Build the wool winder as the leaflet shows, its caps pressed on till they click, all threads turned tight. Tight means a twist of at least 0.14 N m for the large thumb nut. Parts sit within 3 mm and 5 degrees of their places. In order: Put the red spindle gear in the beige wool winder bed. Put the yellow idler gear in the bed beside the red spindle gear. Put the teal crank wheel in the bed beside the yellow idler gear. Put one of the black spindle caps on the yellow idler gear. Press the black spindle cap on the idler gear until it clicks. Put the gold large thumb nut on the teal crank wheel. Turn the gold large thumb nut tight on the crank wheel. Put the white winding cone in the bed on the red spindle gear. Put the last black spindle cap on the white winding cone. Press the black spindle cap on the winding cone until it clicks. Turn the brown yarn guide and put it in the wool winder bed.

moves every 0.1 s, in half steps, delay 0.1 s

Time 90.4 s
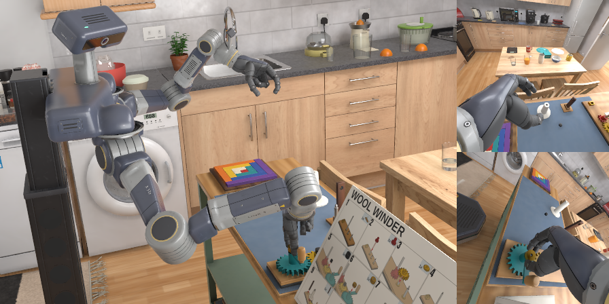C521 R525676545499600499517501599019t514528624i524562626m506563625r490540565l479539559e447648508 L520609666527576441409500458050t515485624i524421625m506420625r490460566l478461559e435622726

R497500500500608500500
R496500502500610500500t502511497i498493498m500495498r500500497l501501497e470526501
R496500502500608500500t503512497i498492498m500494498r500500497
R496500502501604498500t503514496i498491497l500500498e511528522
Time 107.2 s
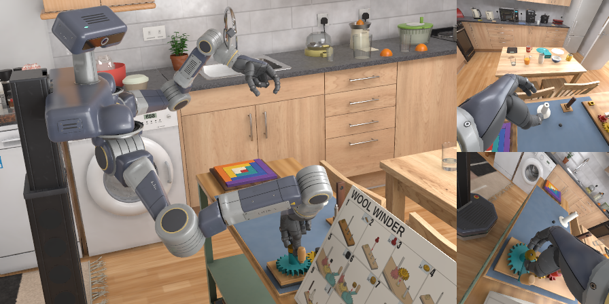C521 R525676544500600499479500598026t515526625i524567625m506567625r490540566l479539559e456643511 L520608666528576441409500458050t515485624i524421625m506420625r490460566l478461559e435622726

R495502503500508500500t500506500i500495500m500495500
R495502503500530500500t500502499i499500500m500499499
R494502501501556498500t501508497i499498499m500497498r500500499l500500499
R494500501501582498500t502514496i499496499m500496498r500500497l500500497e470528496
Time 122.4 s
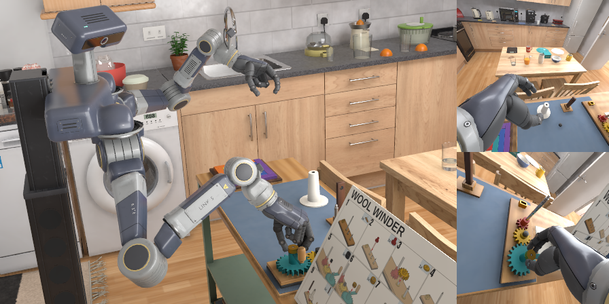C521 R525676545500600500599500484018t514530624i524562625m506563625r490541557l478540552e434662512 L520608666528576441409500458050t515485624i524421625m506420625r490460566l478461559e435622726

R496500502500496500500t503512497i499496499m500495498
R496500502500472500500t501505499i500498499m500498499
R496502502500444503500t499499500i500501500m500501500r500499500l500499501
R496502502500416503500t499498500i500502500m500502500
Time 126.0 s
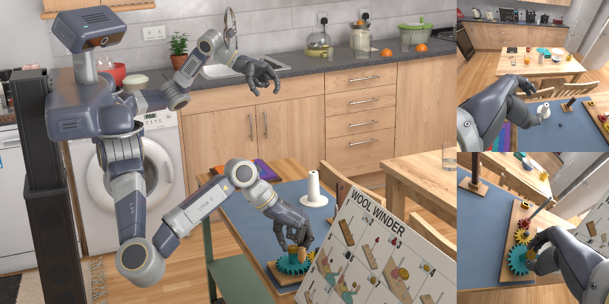C521 R525676545500600500600500496019t515529624i524563625m506563625r490540557l479541552e433662511 L520609666528576441409500458050t515485624i524421625m506420625r490460566l478461559e435622726

R494502501500404500500t499497500i500503500m500503500
R496500499500396500500
R497500497500392500500i500502500
R496502499502390501500m500501500r500500502l501500502
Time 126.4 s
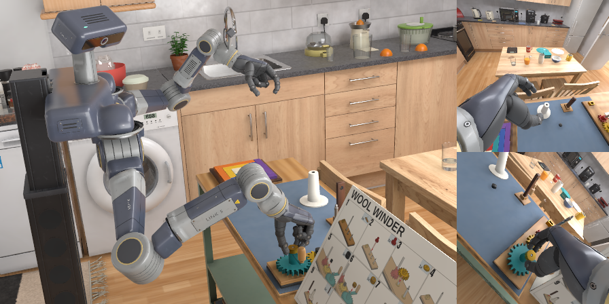C521 R525676545499600499571501571025t514526625i524566625m506566625r491540558l478540552e435655507 L520608666528576441409500458050t515485624i524421625m506420625r490460566l478461559e435622726

R496500499503390500500t501500500i500501500m500501500r500500505l500500503
R496498502501390498500e621436527
R495500503501390498500
R494498501501420498500r500500502l500500502
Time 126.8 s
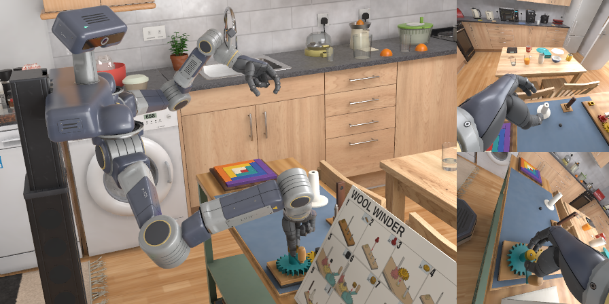C521 R525676545500600500495500600026t514526625i524567625m506567625r491540563l478540555e452645510 L520608666528576441409500458050t515485624i524421625m506420625r490460566l478461559e435622726

R493498502500464500500r500500502
R494500501
R494502501r499501502l501499503
Rt501502500m500499500
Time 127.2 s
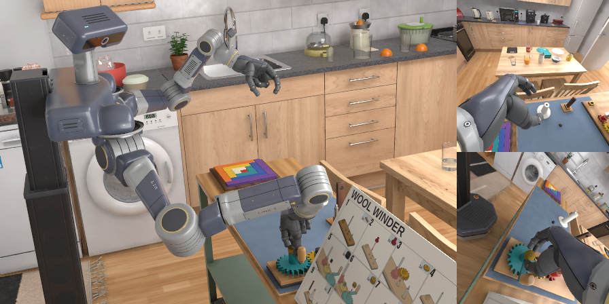C521 R525676545500600500479500598026t514526625i524567625m506567625r490540565l478539558e456643511 L520608666528576441409500458050t515485624i524421625m506420625r490460566l478461559e435622726

R494502501500502500500t501506500i500496500m500495500
R496502502500504500500t500506500
R496502502500520500500t500503500i500496500m500495500
R494502501500544500500i499500500m500499499e502506504
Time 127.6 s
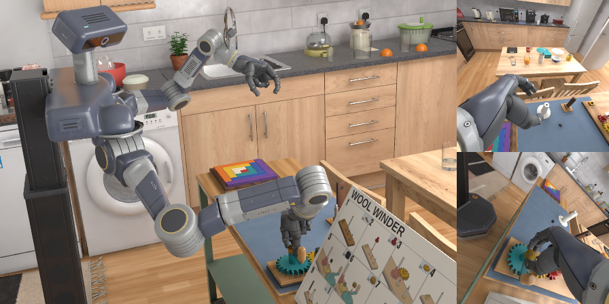C521 R525676545500600499482500598021t515528625i524564625m506564626r490540566l479539559e456643511 L520609666528576441409500458050t515485624i524421625m506420625r490460566l478461559e435622726

R494502501500572500500t501508498i499498500m500497499
R494502501500596500500t502514496i499496499m500495498r500500497l500500498
R496500502501606498500t503517495i499493498m500493497l501500497e457534496
R496500502501608498500t502515496r500500497
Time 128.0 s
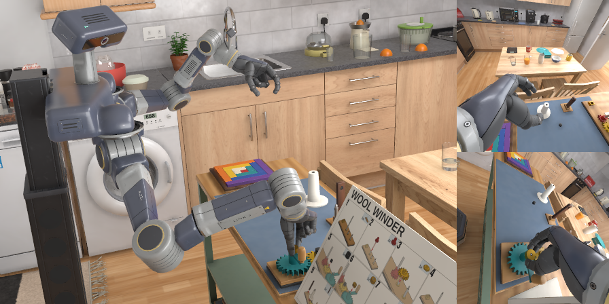C521 R525676544499600499550501587018t514530624i524564625m507564625r490540564l479539558e439652507 L520609666527576441409500458050t515485624i524421625m506420625r490460566l478461559e435622726

R495500503500608500500t502515496i499493498m499492497r500500497l501501497
R496500505500606500500e505532522
R497500503501606498500r500500497l500500498
R496500502501608498500t503516495r500501497l500500498
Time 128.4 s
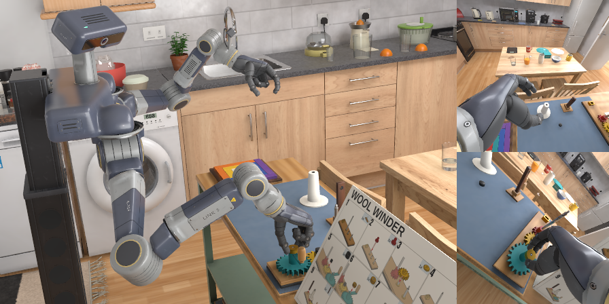C521 R525676545499600500597501523018t514530625i524563625m506563625r490540561l479540555e431660510 L520608666527576441409500458050t515485624i524421625m506420625r490460566l478461559e435622726

R496498502500584500500
R497498503500542500500r500501497l500501498
hold
hold
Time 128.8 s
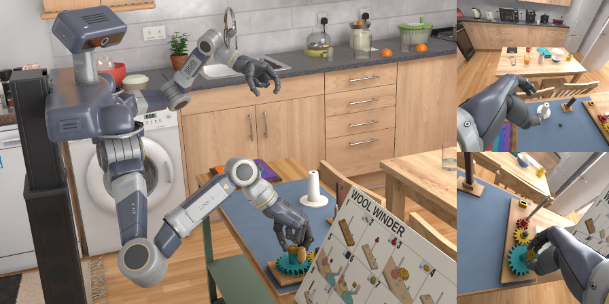C521 R525676545500600500599500484018t514530625i524562625m506563625r490541558l479540553e434662512 L520609666527576441409500458050t515485624i524421625m506420625r490460566l478461559e435622726

Rt504516495r500501499l500501499
R496500502499482502500t502508498i500497499m500496499
R496500502499454502500t499500500i500499500m500499500r500500501l500500501
R496500502500426503500t500498500i500502500m500502500r500499501l500499501
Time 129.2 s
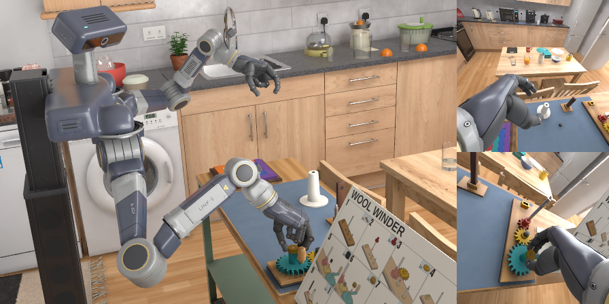C521 R525676545500600500600500500019t514529625i524563625m506563626r490542557l478541552e432662511 L520608666528576441409500458050t515485624i524421625m506420625r490460566l478461559e435622726

R494502501502406501500t499498500i500503500m500503500
R496502499500394500500t500497500i500504500m500503500
R497500497500390500500i500502500
R497500497502390501500
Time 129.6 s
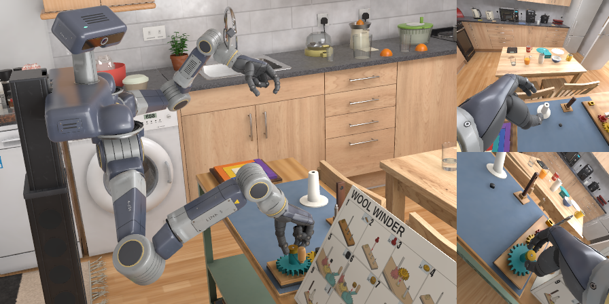C521 R525676545499600499579501561025t514526625i524566625m506566626r490541558l478540552e433658509 L520608666528576441409500458050t515485624i524421625m506420625r490460566l478461559e435622726

R496500499503390500500r500500502l501500502e606442512
R494500501501390498500t501501499i500501500
R494500501501390498500m501500499r500501504l501499505
R495498503501414498500t501501500r500500504
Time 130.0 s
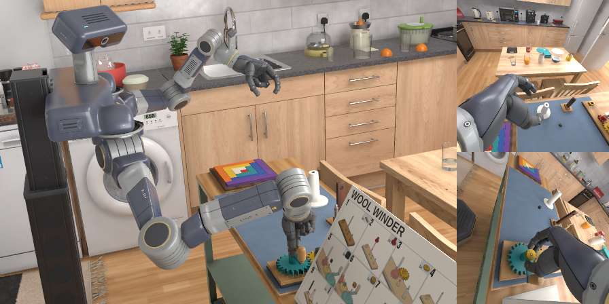C521 R525676544499600499507501600026t514526624i524567625m506567626r490541560l479540554e447649509 L520609666528576441409500458050t515485624i524421625m506420625r490460566l478461559e435622726

R495498503501460498500r500500504l500499504
hold
R493500499500500500500r500500502
R494502501l500500501
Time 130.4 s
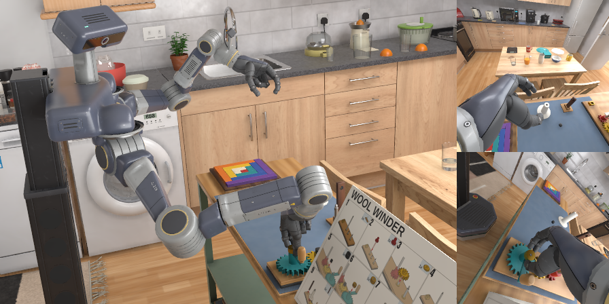C521 R525676545500600500479500598026t515526625i524567625m507567625r490541564l478539559e456644512 L520609666528576441409500458050t515485624i524421625m506420625r490460566l478461559e435622726

Rt500506500i500496500m500496500r500499502
R496502502499502502500e539478519
R496500502499518502500t500506500i500495500m500496500
R496500502500544500500t500500499i500495500m500501500
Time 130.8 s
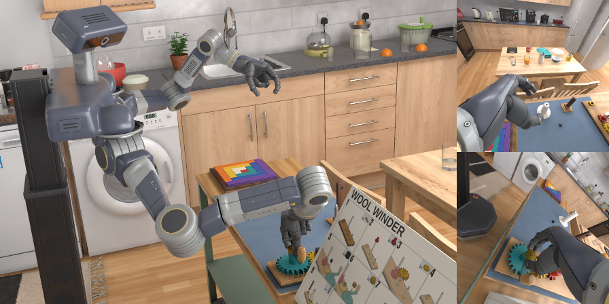C521 R525676545499600499481501598021t515529625i524564625m507565625r490540566l478539559e456643511 L520609666527576441409500458050t515485624i524421625m506420625r490460566l478461559e435622726

R494502501501570498500t500507498i499498499m500498499r500500499
R494502501500592500500t502513496i499496498m499496498r500500497l501501498e464534496
R496500502500606500500
R496500502500610500500r500500497l501501497
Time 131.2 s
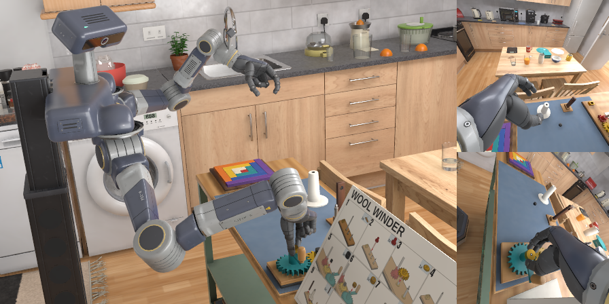C521 R525676544499600499539501592019t514530624i524564625m506564625r490540564l479539558e445650508 L520608666528576441409500458050t515485624i524421625m506420625r490460566l478461559e435622726

R496500502501608498500t502512497i499495499m500495499r500500497e476524507
R497500503501606498500t502513496i499494498m500494498r500500497l500500498
R497500503500604500500t503515496i498493498r500500497l500500498
R497500503500604500500r500500497l500500498
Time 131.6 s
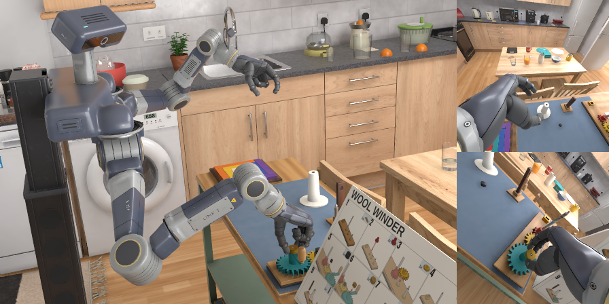C521 R525676545499600500597501526018t514530624i524563625m506563625r491540561l479540555e431659509 L520608666528576441409500458050t515485624i524421625m506420625r490460566l478461559e435622726

R499500502501588498500l500501498
R499498502501548498500i499494499r500501497l500501498
hold
R497500500499502502500l500501498
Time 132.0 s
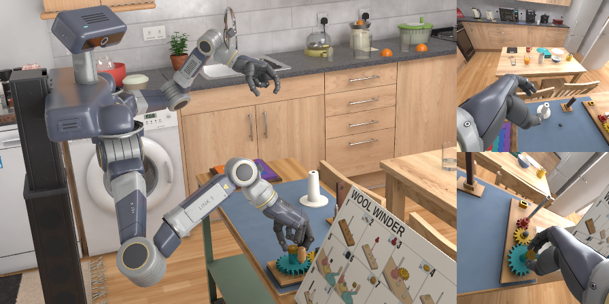C521 R525676545500600501599500485018t514529625i523562625m506563625r491541557l479541553e434661511 L520609666527576441409500458050t515485624i524421625m506420625r490460566l478461559e435622726

Rr499501499
hold
R497500500500488500500t502510498i500497499m500497499r500501500
R497500500499460502500t500502500i500499500m500499500r501500500e525478492
